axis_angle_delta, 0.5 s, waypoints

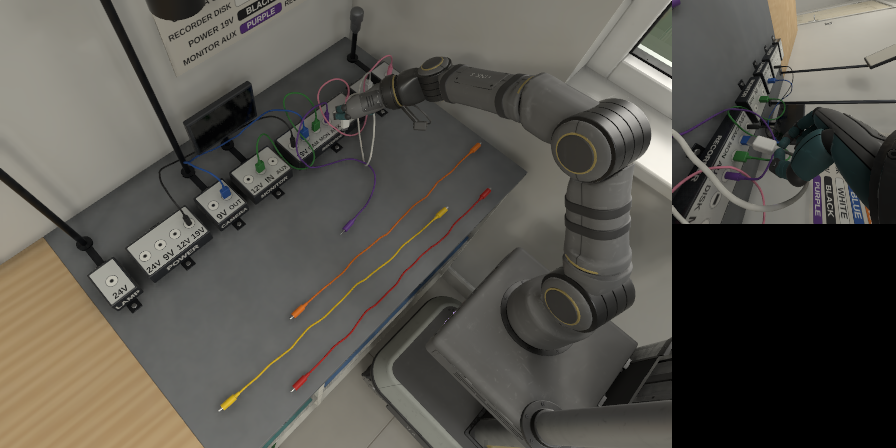R 618 -7 950, 62 -7 -78, 28 95 15, 0, tips 15 30 91, 16 44 93, 6 38 53. Base. Camera 213 452 1655, 29 -34 -90, -69 -72 5

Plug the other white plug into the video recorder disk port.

position: 7.3 -6.1 -4.2; rotation: -0.78 -0.37 0.50 12.1; gripper: 0.0; thumb: 0.4 2.4 -1.7; index: 0.6 -2.1 -2.0; middle: 0.0 0.0 0.0
